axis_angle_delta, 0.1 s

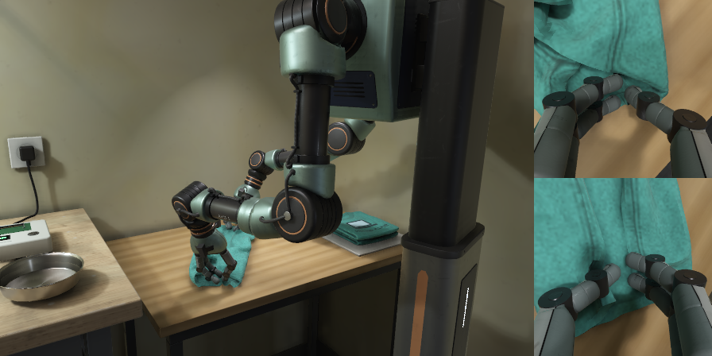R 586 -82 21, 15 45 -88, 88 34 32, 5, tips 0 -11 145, 12 11 147, -12 12 147. L 357 190 22, 2 -37 -93, -91 -39 13, 2, tips 0 10 145, 12 -8 147, -12 -9 146. Base. Camera -364 858 520, 63 -74 -24, -76 -65 1

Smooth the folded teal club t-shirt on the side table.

right position: 0.2 1.3 -0.1; rotation: 0.15 -0.51 0.84 5.3; gripper: 0.7; thumb: 0.0 -0.1 0.1; index: 0.0 0.0 0.0; middle: 0.0 0.0 0.0
left position: -2.5 -1.3 -0.1; rotation: -0.34 0.45 0.82 5.5; gripper: 0.2; thumb: 0.0 0.0 0.0; index: 0.0 0.0 0.0; middle: 0.0 0.0 0.0
base: 0.0 0.0 0.0
